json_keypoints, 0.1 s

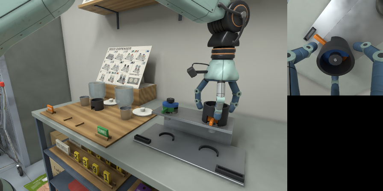R 487 -382 154, -1 -1 -100, 97 23 -1, 83, tips 0 -50 147, 43 25 147, -43 25 147. Base. Camera 15 -434 311, 80 54 -26, 56 -83 0
{"arm": {"points": [488.4, -380.8, 273.6, 437.0, -394.5, 154.3, 537.5, -370.3, 152.9], "thumb": [0.0, -49.5, 146.7], "index": [43.0, 25.3, 147.0], "middle": [-43.1, 24.8, 146.6]}, "base": [0.0, 0.0, 0.000]}

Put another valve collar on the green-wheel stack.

{"arm": {"points": [488.4, -380.8, 288.6, 436.8, -394.6, 169.3, 537.7, -370.3, 167.9], "thumb": [0.0, -49.7, 146.7], "index": [43.4, 25.4, 147.1], "middle": [-42.8, 25.0, 146.4]}, "base": [-0.2, 0.1, 0.000]}
